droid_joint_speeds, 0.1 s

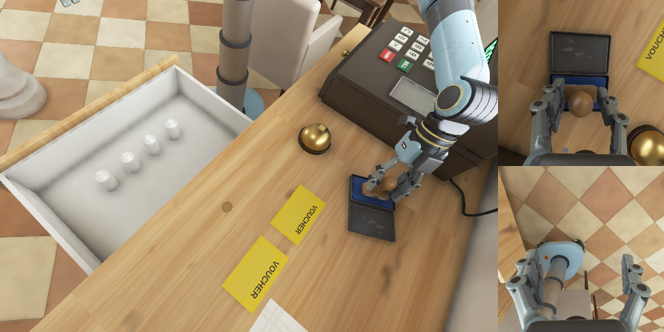R joints 29 0 86 0 -115 0, 516 -241 259, 0 0 -100, 0 -100 0, 104. L joints 10 61 52 67 -63 -8, 395 753 225, 31 9 -95, 44 -90 6, 48. Torso joints 594. Camera 797 598 702, -44 -20 -88, -62 77 13

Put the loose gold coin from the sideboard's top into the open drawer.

[-0.01, 0.00, 0.02, 0.01, -0.01, 0.00, 0.00, -0.32, 0.23, 0.34, 0.25, 0.00, 0.23, 0.54, 0.000]
